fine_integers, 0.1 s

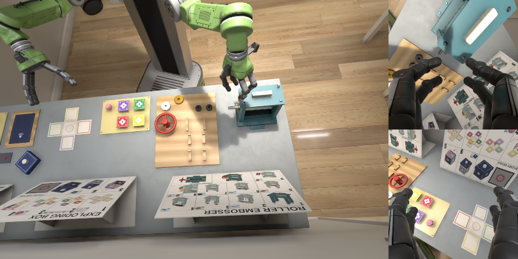R 566 -45 266, 55 56 -62, 74 -67 5, 126, tips 18 -74 147, 18 74 147, -18 74 147, -18 -74 147. L 368 578 220, 17 13 -98, 47 86 20, 38, tips 18 27 146, 18 -27 146, -18 -27 147, -18 27 147. Base. Camera 762 633 918, -29 -21 -94, -31 94 -12
56648,-4468,26567,-23459,-10656,-11662,12610,1842,-7386,14667,1842,7366,14673,-1842,7366,14673,-1842,-7367,14672,36762,57778,22024,7600,28962,2580,3770,1840,2690,14650,1842,-2680,14639,-1842,-2672,14661,-1842,2688,14662,0,0,0

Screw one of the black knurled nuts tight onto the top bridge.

56643,-4463,26574,-23457,-10665,-11677,12610,1842,-7381,14668,1842,7362,14675,-1842,7362,14675,-1842,-7362,14674,37749,54754,21326,3851,29238,3215,3811,1840,2712,14654,1842,-2633,14623,-1842,-2612,14654,-1842,2697,14656,9,-12,-3
